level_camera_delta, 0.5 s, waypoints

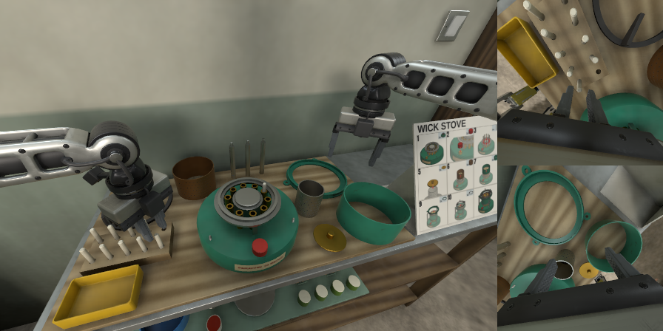R 275 270 427, 0 100 0, 89 0 -45, 90. L -205 349 255, 0 100 0, 46 0 89, 26. Base. Camera 453, 0 58 82, 100 0 0

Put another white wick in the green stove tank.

R500500500 L498520499500500500500 B500500500
